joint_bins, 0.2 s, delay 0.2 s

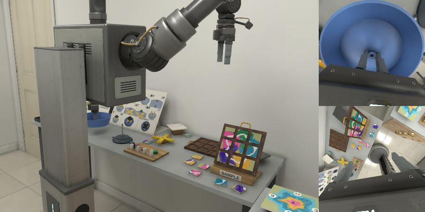R joints 153 43 -128 122 -77 42 -156, 402 -330 1338, 0 0 -100, -72 -70 0, 110. L joints 77 70 -119 88 -49 -3 -107, 388 571 883, 0 0 -100, -57 -82 0, 23. Torso joints 886. Base. Camera -545 -888 1415, 70 67 -24, 69 -72 2

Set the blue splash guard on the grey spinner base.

128 128 128 128 128 128 128 255 130 129 129 129 126 128 130 3 128 128 128 128
